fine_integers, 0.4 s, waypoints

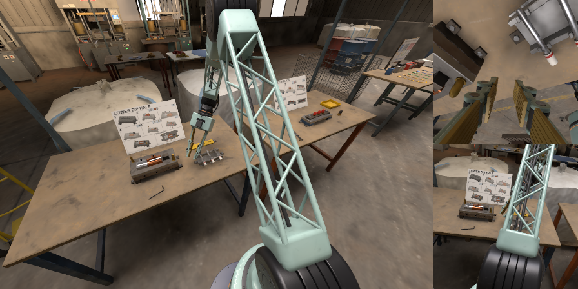R 707 27 114, -35 52 -78, -72 -68 -13, 31. Base. Camera 56 174 775, 67 -32 -67, -43 -90 0
70722,2743,11384,-24692,9946,7667,3092,0,0,0

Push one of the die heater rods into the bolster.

68201,-859,10433,-29547,4945,3615,3093,4,-2,-1
